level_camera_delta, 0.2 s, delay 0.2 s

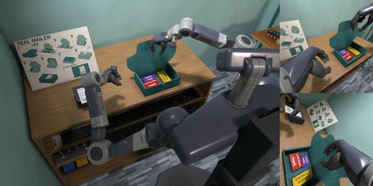R 104 765 994, -6 98 16, -91 -12 39, 24, tips 15 27 125, 24 65 126, 7 66 125, -10 40 66, -22 40 59. L -100 824 813, 55 82 17, 22 5 -97, 19, tips 15 -30 124, 23 -65 125, 6 -64 125, -10 -40 65, -21 -39 59. Base. Camera 1839, 1 75 66, 100 -1 0

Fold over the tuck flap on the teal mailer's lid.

R505462510497534507498t500502499i500500500m500499500l500500500 L496509578508476475505t500503500i500498500m500498500r500500501l500500501 B500500500
